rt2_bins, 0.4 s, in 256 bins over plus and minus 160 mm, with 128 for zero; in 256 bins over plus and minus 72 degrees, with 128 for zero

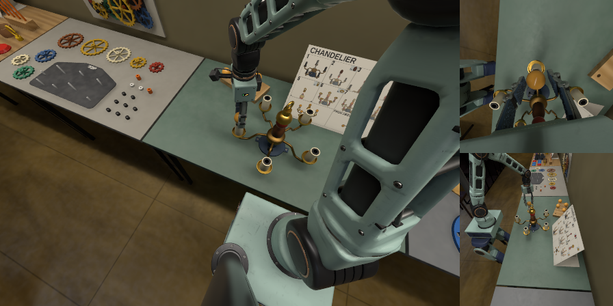R 348 289 186, -1 0 -100, 86 51 -1, 56. Base. Camera -24 161 683, 40 18 -90, 42 -91 0

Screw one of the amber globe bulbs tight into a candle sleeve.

0 128 128 128 129 128 209 152 128 128 128
